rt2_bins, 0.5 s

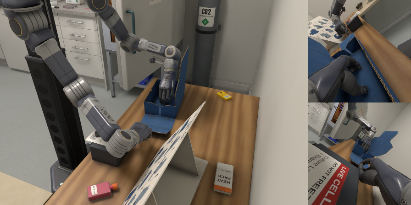R 491 -194 827, -3 37 -93, -2 93 38, 0, tips 33 78 95, 26 95 125, 5 40 64, -9 37 59, -22 38 54. L 465 146 817, 1 0 -100, -12 99 0, 55, tips 15 -8 125, 20 -77 125, 4 -80 125, -13 -81 121, -28 -84 110. Base. Camera 842 -853 1507, -33 76 -56, 92 39 -1

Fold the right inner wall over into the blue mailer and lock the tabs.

0 129 172 165 128 138 106 255 128 128 128 129 132 125 128 128 128 128 128 128 128 128 128 128 129 128 128 128 128 178 129 116 126 128 142 127 129 134 126 128 128 128 128 128 128 128 128 128
